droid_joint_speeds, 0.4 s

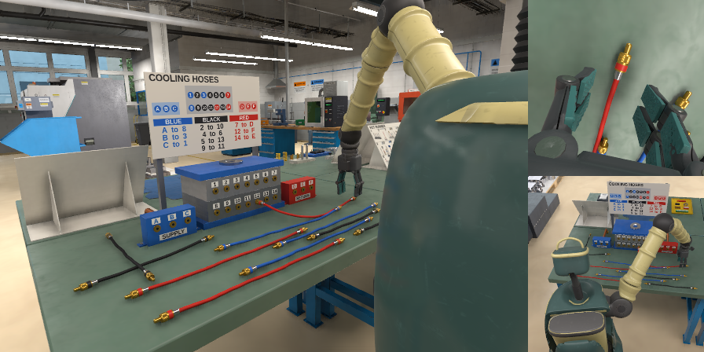R joints 150 28 -40 98 -2 -40 49, 547 -754 52, -1 -4 -100, -100 8 0, 59. Torso joints 548. Base. Camera 73 458 391, 59 -78 -21, -80 -59 -3

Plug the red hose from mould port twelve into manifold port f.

[-0.08, 0.06, 0.05, 0.01, -0.02, 0.09, 0.05, 0.77, 0.001, 0.000, 0.000, 0.000]
